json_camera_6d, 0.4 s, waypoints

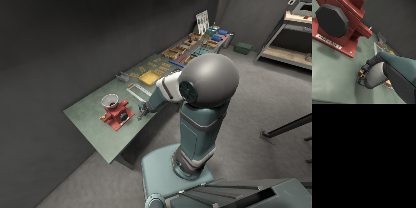R -89 65 749, 0 61 79, -54 -67 51, 10, tips 16 32 124, 21 56 125, 4 58 125. Base. Camera 648, 0 -61 -79
{"arm": {"position": [-0.089, 0.065, 0.749], "rotation": [-0.841, 0.427, -0.332, -0.541, -0.667, 0.511], "gripper": 0.010, "thumb": [0.016, 0.032, 0.124], "index": [0.021, 0.056, 0.125], "middle": [0.004, 0.058, 0.125]}, "base": [0.000, 0.000, 0.000]}

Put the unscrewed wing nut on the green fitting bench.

{"arm": {"position": [-0.091, 0.052, 0.731], "rotation": [-0.838, 0.430, -0.336, -0.546, -0.665, 0.510], "gripper": 0.053, "thumb": [0.016, 0.013, 0.124], "index": [0.021, 0.079, 0.125], "middle": [0.004, 0.081, 0.125]}, "base": [0.000, 0.000, 0.000]}
